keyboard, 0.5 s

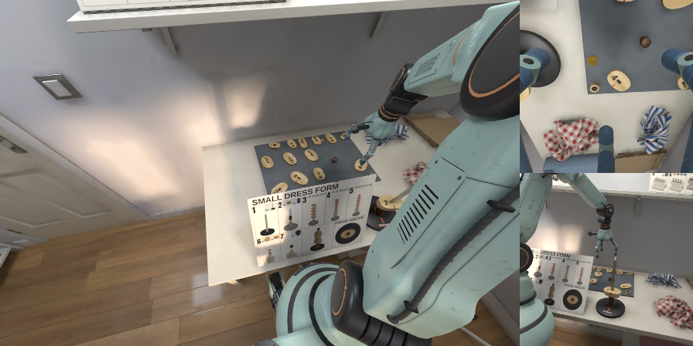R 381 470 442, 3 99 10, 29 -10 95, 112, tips 0 -64 147, 55 32 147, -56 32 147. Base. Camera 725, 0 82 57, 100 0 0

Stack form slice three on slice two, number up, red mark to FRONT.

> a60 f63 w24 k3 e7 j1
